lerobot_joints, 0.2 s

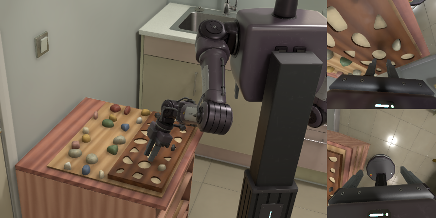R joints -1 1 -31 115 0 -114 31, 373 -43 984, 0 0 -100, 0 -100 0, 110. L joints -64 4 12 129 32 -70 77, 89 414 879, -13 38 -91, -95 -32 0, 29. Torso joints 867. Base. Camera -1309 551 1915, 85 -11 -51, -10 -99 5
{"right_j1.pos": -1.0, "right_j2.pos": 0.7, "right_j3.pos": -30.9, "right_j4.pos": 114.7, "right_j5.pos": 0.3, "right_j6.pos": -113.5, "right_j7.pos": 30.7, "right_grip.pos": 100, "left_j1.pos": -64.5, "left_j2.pos": 4.0, "left_j3.pos": 11.8, "left_j4.pos": 129.3, "left_j5.pos": 31.9, "left_j6.pos": -69.5, "left_j7.pos": 76.9, "left_grip.pos": 27, "t1.pos": 867.3, "forward.pos": 0.0, "left.pos": 0.0, "turn_left.pos": 0.0}

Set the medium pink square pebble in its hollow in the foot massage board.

{"right_j1.pos": -1.0, "right_j2.pos": 0.7, "right_j3.pos": -30.9, "right_j4.pos": 114.6, "right_j5.pos": 0.3, "right_j6.pos": -113.5, "right_j7.pos": 30.6, "right_grip.pos": 100, "left_j1.pos": -56.7, "left_j2.pos": -9.3, "left_j3.pos": 29.7, "left_j4.pos": 127.4, "left_j5.pos": 5.1, "left_j6.pos": -65.6, "left_j7.pos": 68.9, "left_grip.pos": 42, "t1.pos": 867.3, "forward.pos": 0.2, "left.pos": 0.2, "turn_left.pos": 0.0}
